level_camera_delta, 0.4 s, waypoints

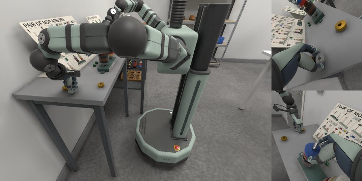R -190 195 705, 16 87 -47, -95 -1 -32, 32, tips 12 8 104, 13 67 105, 6 38 53, -8 36 47. L -283 317 458, 0 100 -1, 16 -1 -99, 31, tips 13 -19 104, 20 -63 105, 5 -62 105, -8 -34 53. Base. Camera 1150, 0 57 82, 100 0 0

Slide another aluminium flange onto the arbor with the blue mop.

R500500500500500500485t500510499i502490499m500500500r500500500 L500502499499500500485t500494499i499507499m500506499r500500497 B500500500
